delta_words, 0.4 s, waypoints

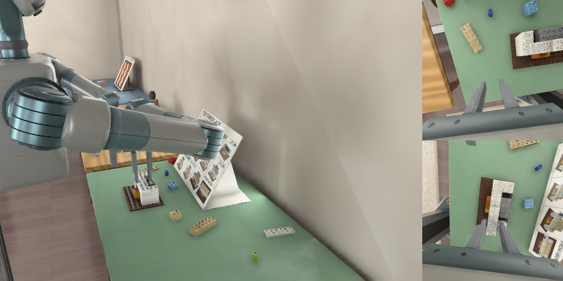R -252 573 1190, 0 100 0, 94 0 35, 37. L -409 586 1373, 0 100 0, 36 0 -93, 37. Base. Camera 675, 0 34 94, 100 0 0

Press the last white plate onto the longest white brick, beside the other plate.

R right 1 near 2 tipaway 0 L right 1 up 1 near 2 tipaway 0 B520545521
